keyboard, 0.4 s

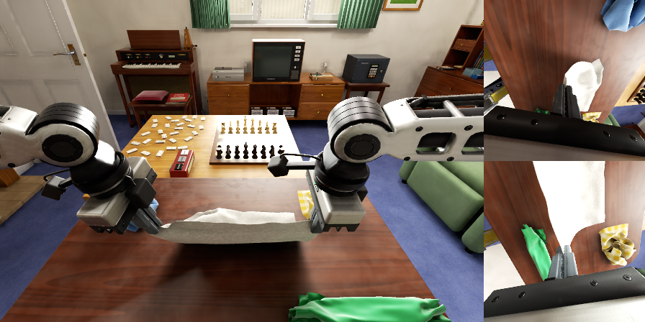R 136 322 265, 0 99 15, 0 -15 99, 2. L -162 323 264, 21 97 15, 17 -19 97, 2. Base. Head 0 34. Camera 1288, 0 57 82, 100 0 0

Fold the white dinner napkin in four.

R> f29 s40 k6 z2 L> f28 s40 k6 z2
